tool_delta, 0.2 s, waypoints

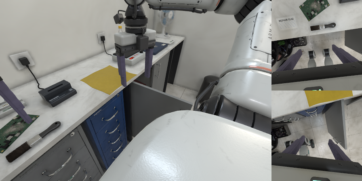R 2 239 386, 1 100 0, 83 0 56, 100. L -306 224 123, 0 100 0, 55 0 84, 128. Camera 1198, 0 61 79, 100 0 0

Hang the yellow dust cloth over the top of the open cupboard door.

R533505513500501518493 L500500500500500500500
